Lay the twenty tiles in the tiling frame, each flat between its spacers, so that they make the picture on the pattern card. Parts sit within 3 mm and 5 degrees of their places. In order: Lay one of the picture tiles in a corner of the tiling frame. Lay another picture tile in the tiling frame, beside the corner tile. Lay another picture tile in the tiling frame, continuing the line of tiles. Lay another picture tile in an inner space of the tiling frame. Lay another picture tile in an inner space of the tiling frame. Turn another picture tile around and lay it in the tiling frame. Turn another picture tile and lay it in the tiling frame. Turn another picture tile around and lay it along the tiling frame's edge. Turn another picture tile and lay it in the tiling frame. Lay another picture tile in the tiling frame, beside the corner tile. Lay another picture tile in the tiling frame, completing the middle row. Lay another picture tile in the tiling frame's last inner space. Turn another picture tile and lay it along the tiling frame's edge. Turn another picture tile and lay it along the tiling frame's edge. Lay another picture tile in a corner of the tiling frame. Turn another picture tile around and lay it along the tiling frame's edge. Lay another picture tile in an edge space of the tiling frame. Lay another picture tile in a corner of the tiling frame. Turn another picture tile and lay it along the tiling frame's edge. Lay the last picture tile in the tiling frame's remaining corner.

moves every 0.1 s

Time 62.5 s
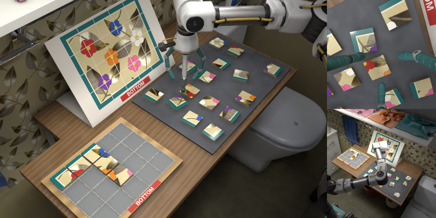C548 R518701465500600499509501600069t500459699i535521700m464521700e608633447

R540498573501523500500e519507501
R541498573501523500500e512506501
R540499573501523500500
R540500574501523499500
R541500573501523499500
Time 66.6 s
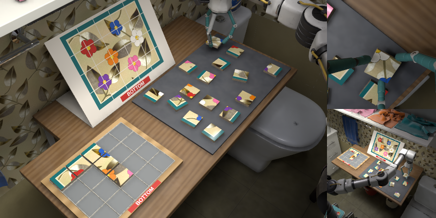C548 R548704521500600501550499587053t500471699i531518699m470517699e607637448

R458486429500455500500e515495500
R457495427499452500500e505499500
R456498427498452500500e498501500
R456499427498452500500e491500501
R456498426499452500500e485497499
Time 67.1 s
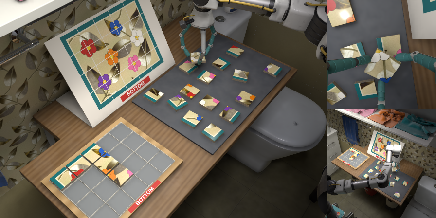C548 R529701491500600501482499598053t500471699i531518699m470517699e611635448

R456498427499451500500e480496499
R456498427499451500500e475495498
R456499427499452500500t500503500m508498499e471496498
R456499427499452500500e466497496
R456499428499452500500e462495494
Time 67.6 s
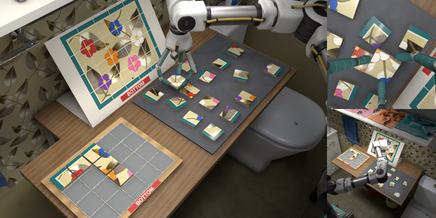C548 R509701460500600501420500561054t500471699i531518699m470518699e600632447

R456498428499452500500e459495492
R456498428499452501500e457496490
R456499427499452501500e452497487
R456500428499452501500e449499484
R456500428499452500500e448500481
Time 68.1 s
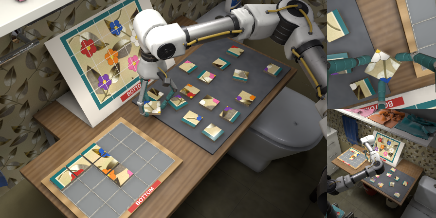C548 R489701429500600500400500492054t500471699i531518699m471518699e580630442

R456501427500452500500e445503477
R459503430500454500500e448503475
R463505438500459501500e453504475
R470506450499467501500
R479506465499476501500
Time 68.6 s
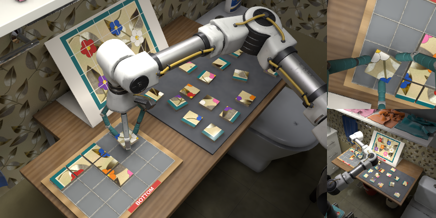C548 R471703402501600500426500433054t500471699i531518699m471518699e558630432

R488506478500485501500
hold
Ri493499500
hold
Ri492498499
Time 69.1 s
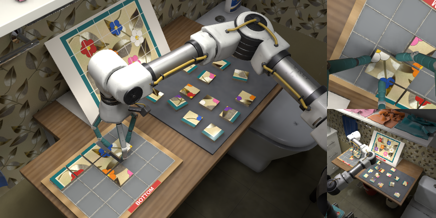C548 R468705396500600500435500424054t500472699i532519700m471518699e554632429

hold
R500499499
R500505499t500501500i494498499m506498499
R499512500i494499499
R499515500i495499499
R500513500t500501500m505498499
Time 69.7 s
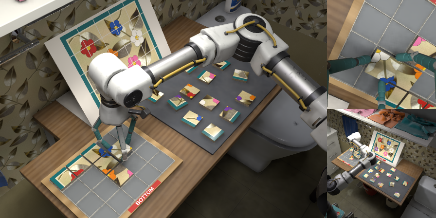C548 R468707397500600500435500424054t500471699i531519700m470518699e554633430

R500508499
R501504499i496499500m504499500
R500500499t500501500i498500500m502500500
R500498499t500499500i500501500m500501500
Ri501501500m499501500
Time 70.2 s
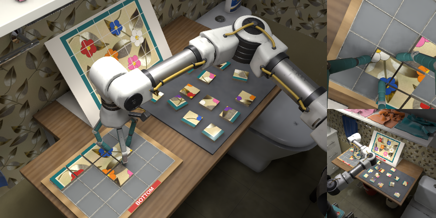C548 R468710397500600500435500424056t500471699i532519700m470518700e554635430

Rt500498500i502501500m498501500
Rt500497500i502501500m498501500
Rt500494500i504502500m496502500
Rt500491500i504502500m495502500
Ri502501500m497501500
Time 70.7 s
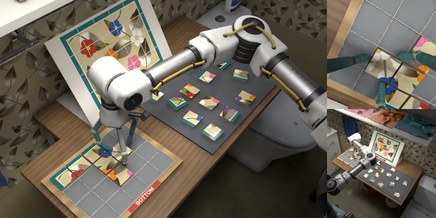C548 R468710397500600500435500424064t500465699i536521700m466520700e554635430

Rt500496500i499500500
R501495499i498499500
R501489499t500499500
R503483500
R508480504
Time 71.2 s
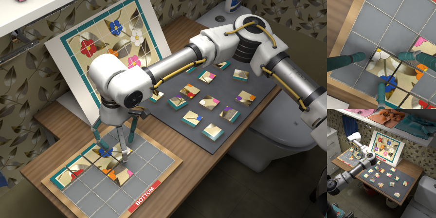C548 R468707397500600500435500424069t500459699i535521700m464521700e554633430

R519481512e519489510
R533484523
R547487533
R558491542
R565494547500499499500e566505530
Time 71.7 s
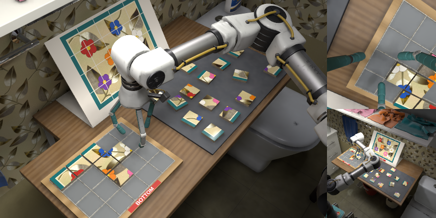C548 R483701408499600500435500424069t500459699i535521700m464521700e570631438

R568496549e571508527
R569498549e574508522
R568500548
R568500548
R568501548500499499500
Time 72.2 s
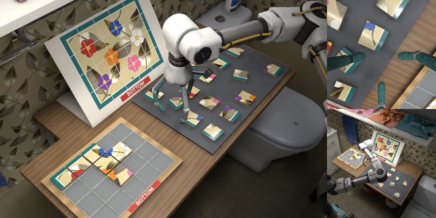C548 R513701430499600500436499423069t500459699i535521700m464521700e603635448

R565503546
R558504541
R547505533e547512497
R533506523
R520505513
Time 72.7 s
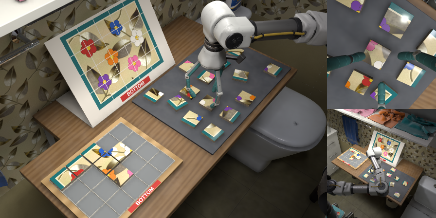C548 R536703447500600499437499423070t500459699i535521700m464521700e628642447

hold
R503500501
hold
hold
hold
R500507498501499500500
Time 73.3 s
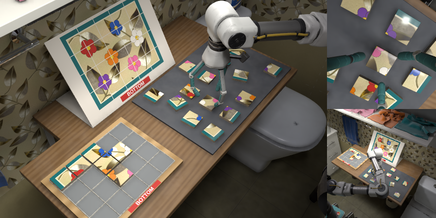C548 R539704448500600500437500423070t500459699i535521700m464521700e630642447

R499515498
R500519498501499500500
R500517499
R500511499
R500506499t500503500i498498500m503498500
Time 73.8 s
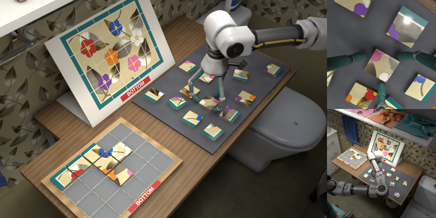C548 R539711448501600500437501422069t500459699i535521700m464521700e630644447

Rt500505500i496497500m505497500
R500501498t500505500i495497500
Rt500505500i495498500m505497500
Rt500505500i495498500m505497500
Rt500505500i499500500m501500500
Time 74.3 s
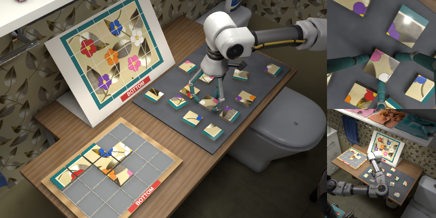C548 R538712448500600500437501422057t500467700i532518700m469517700e630645447

Rt500505500
Rt500502499i496498499m504498499
Rt500504499i492495498m508495498
Rm509495498
Ri492496499
R499495497500502500500m507497499
R497487495500505501500i493497499
R487477485499512501500i492497499
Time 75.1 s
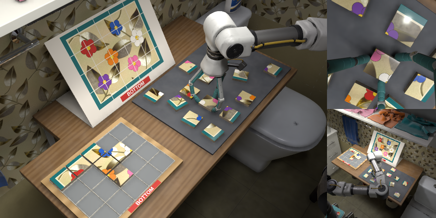C548 R538712448500600500437500423055t500469699i531517700m470517699e630644447

R472469469498521502500
R457470454497531502500e459479503
R448478445497538501500e451477503
R445487441496542501500e444479499
R444495440495544501500e445483498
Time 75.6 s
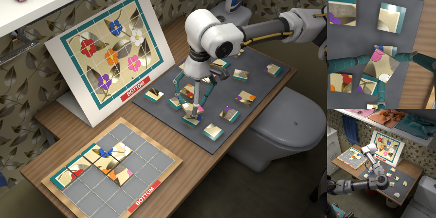C548 R520701430497600497409497459055t500469699i531517700m470517699e612636448

R444498440494545501500e445486495
R444499440493545501500e444487491
R445500439493545501500e443489487
R444502439493545500500e442491484
R448503443493542500500e446493482
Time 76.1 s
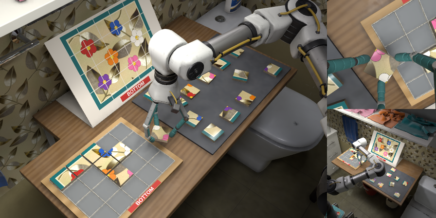C548 R495701404493599492403496525055t500469699i531517700m470517699e585629443

R453505449493538499500e453494482
R464506460494530500500
R474507472496521500500
R485505483497513500500
R494503491
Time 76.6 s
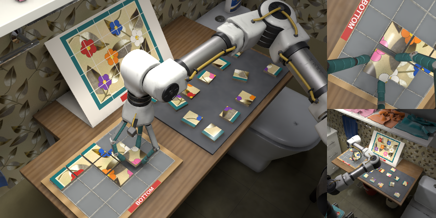C548 R479704388491599488422500563055t500469699i531517700m470517699e569628437

hold
R500499498500500501500
hold
hold
R501505500
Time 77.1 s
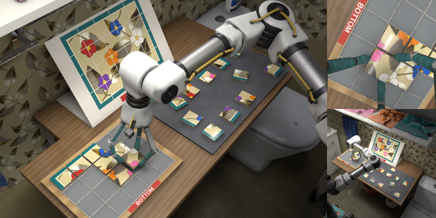C548 R478705387490599487423500564055t500469699i531517700m470517699e569628437

R502510501500498500500t500503499i494498498m507498499
R502513501i494498499
R501510500t500502500m506499500
R500506499i494498499m505498499
R500503498t500501500i496499499m504499499
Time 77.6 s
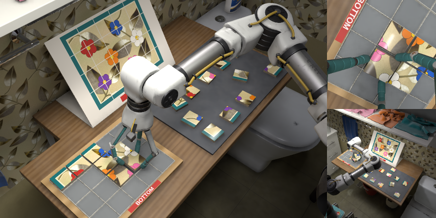C548 R479709388490599487422501563055t500469699i531518700m470518700e569630438

R500500498i499500500m502500500
R501498498t500500499i501500500m500501500
Rt500499499i501501500m499501500
Rt500498500i501501500m498501500
Rt500497500i502501500m498501500
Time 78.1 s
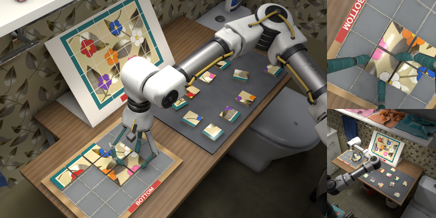C548 R479709388490599487422501563058t500468699i532519700m468518699e569631438

Rt500492501i505503500m495503500
Ri503502500m497502500
Rt500495500i501501500m498501500
R500495499t500498500
R500489499
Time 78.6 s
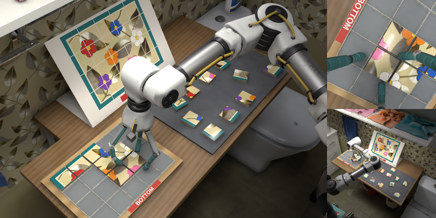C548 R479709388490599487422501563069t500460699i536521700m465520699e569630438

R500483502501502500500
R502482507501506499500
R503484518500512498500
R505486531500521496500e513493504
R507489544500529494500e516492506
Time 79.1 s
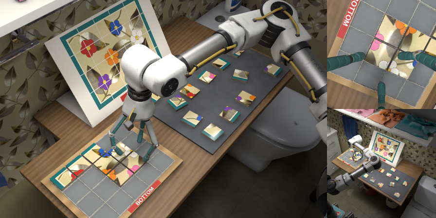C548 R480702394490599488431502573069t500459699i536521700m465520699e572628438

R509492554500536493500e517494506
R510495561501540493500e519497506
R511497565501542493500e517498506
R511499565502543494500
R511499564503543494500
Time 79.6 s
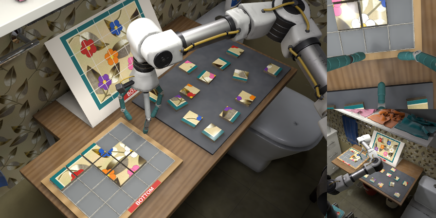C548 R485701420495600492484507598069t500459699i536521700m465520699e579625440

R511501564503542495500
R511502565503542495500e507501502
R510503561503540496500
R509503554504536497500
R507504542504528498500
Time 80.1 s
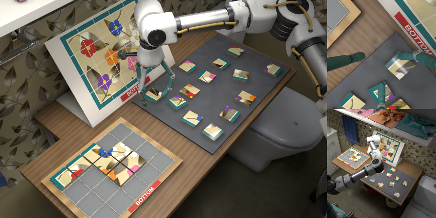C548 R489702448499600497544503590069t500459699i536521700m465520699e582626441

R506505529503520498500
R504505516502512499500
hold
R500500501
hold
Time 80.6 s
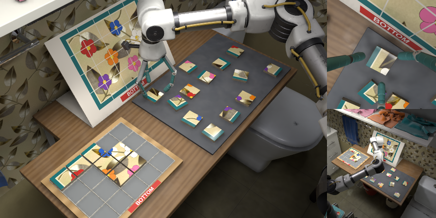C548 R491704457500600500560500580069t500459699i536521700m465520699e582627442

hold
R500499498500500500500
R501500498
R501507498
R501515498500501500500
R501518499
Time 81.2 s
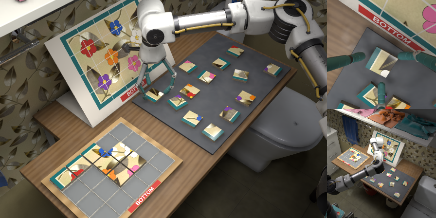C548 R491708457501600500561500580069t500459699i536521700m465520699e582628442

R501516499e499505501
R501510499e501504501
R501506498t500503500i498498500m502499500e499502500
Rt500505500i496497500m504497500e500505501
R500501498t500505500i496497500
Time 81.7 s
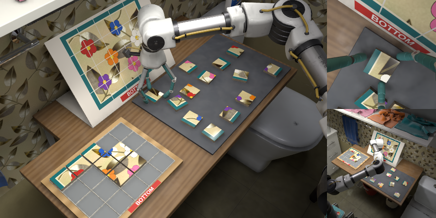C548 R491712457501600500561500579063t500463699i533519700m467519699e582629442

Rt500505500i495498500m504497500
Rt500505500i495498500m504498500
Rt500505500m504498500
Rt500505500i499500500m500501500
Rt500501500i498499500m502500500
Rt500504499i492496499m508496499
Ri492495498m508495498
